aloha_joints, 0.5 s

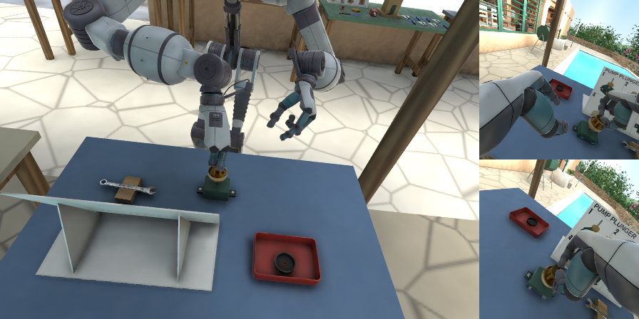R joints 91 16 -86 96 39 -74 67, 715 169 136, 0 1 -100, 96 29 0, 0, tips 24 43 133, 27 71 136, 9 56 78. L joints 4 35 11 139 22 -63 84, 570 316 197, 54 -54 -64, -71 -71 -1, 26, tips 22 -26 153, 22 -90 155, 9 -54 92. Torso joints 505. Camera 1274 306 716, -71 -10 -69, -23 97 10
[0.071, 0.610, 0.188, 2.419, 0.382, -1.105, 1.468, 0.22, 0.022, -0.026, 0.153, 0.022, -0.090, 0.155, 0.009, -0.054, 0.092, 1.580, 0.288, -1.495, 1.681, 0.673, -1.292, 1.163, 0.00, 0.024, 0.043, 0.133, 0.027, 0.071, 0.136, 0.009, 0.056, 0.078, 0.505]

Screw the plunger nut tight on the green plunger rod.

[0.071, 0.610, 0.187, 2.421, 0.381, -1.106, 1.468, 0.22, 0.022, -0.026, 0.153, 0.022, -0.090, 0.155, 0.009, -0.054, 0.092, 1.532, 0.130, -1.449, 1.583, 0.547, -1.763, 1.708, 0.00, 0.024, 0.042, 0.133, 0.027, 0.072, 0.135, 0.009, 0.056, 0.078, 0.505]
